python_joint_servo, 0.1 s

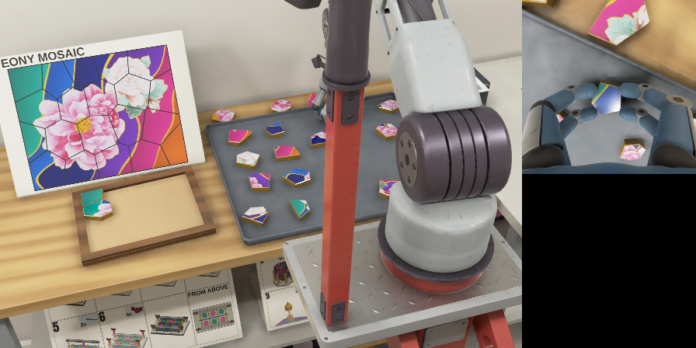R joints 7 56 91 0 33 59, 832 -70 12, 1 0 -100, 42 -91 0, 28, tips 19 -22 130, 18 22 130, -18 22 130, -18 -25 131. Torso joints 516. Base. Camera -400 414 903, 76 -17 -63, -25 -97 -4
arm.servo_j([0.114, 0.986, 1.582, -0.001, 0.568, 1.023])
arm.gripper.move(0.028)
arm.move_thumb(0.019, -0.022, 0.130)
arm.move_index(0.018, 0.022, 0.130)
arm.move_middle(-0.018, 0.022, 0.130)
arm.move_ring(-0.018, -0.025, 0.131)
torso.move(0.516)
base.move(0.000, 0.000, 0.000)

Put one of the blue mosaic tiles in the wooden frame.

arm.servo_j([0.115, 0.980, 1.581, 0.007, 0.582, 1.015])
arm.gripper.move(0.013)
arm.move_thumb(0.019, -0.018, 0.128)
arm.move_index(0.018, 0.014, 0.127)
arm.move_middle(-0.018, 0.014, 0.127)
arm.move_ring(-0.018, -0.015, 0.127)
